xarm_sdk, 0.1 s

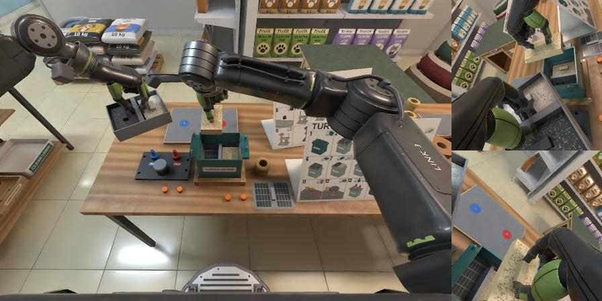R 528 43 304, -1 -11 -99, 100 1 -1, 19, tips 15 23 124, 15 69 125, 6 45 64, -10 43 56, -22 42 51. L 515 245 331, -1 0 -100, -50 87 1, 7, tips 15 -35 124, 24 -57 125, 7 -57 125, -10 -43 56, -22 -42 51. Base. Head 0 52. Camera 100 3 677, 61 0 -79, 0 -100 0
right.set_servo_cartesian([528.4, 43.1, 304.0, -179.6, 6.1, 90.4])
right.set_gripper_position(172)
right.move_thumb(15.2, 22.8, 124.5)
right.move_index(15.2, 69.5, 125.3)
right.move_middle(6.4, 44.9, 63.9)
right.move_ring(-9.7, 42.8, 56.4)
right.move_little(-21.7, 41.6, 51.2)
left.set_servo_cartesian([514.6, 245.2, 331.1, 179.5, -0.4, -150.0])
left.set_gripper_position(61)
left.move_thumb(15.3, -34.7, 124.5)
left.move_index(23.6, -56.5, 125.1)
left.move_middle(6.8, -56.6, 125.3)
left.move_ring(-9.8, -42.7, 55.5)
left.move_little(-22.1, -42.0, 50.9)
base.move(0.0, 0.0, 0.0)
head.move(0.0, 52.1)

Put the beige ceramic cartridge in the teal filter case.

right.set_servo_cartesian([529.7, 49.3, 274.8, -179.7, 6.1, 90.4])
right.set_gripper_position(36)
right.move_thumb(15.5, 30.6, 123.2)
right.move_index(16.1, 61.8, 123.8)
right.move_middle(6.4, 45.0, 63.9)
right.move_ring(-9.8, 43.0, 56.1)
right.move_little(-21.4, 41.6, 51.2)
left.set_servo_cartesian([514.5, 245.1, 331.9, 179.4, -0.4, -150.0])
left.set_gripper_position(0)
left.move_thumb(17.4, -53.8, 117.9)
left.move_index(21.6, -47.9, 122.0)
left.move_middle(5.6, -47.1, 121.1)
left.move_ring(-9.9, -42.9, 55.2)
left.move_little(-21.7, -42.0, 51.0)
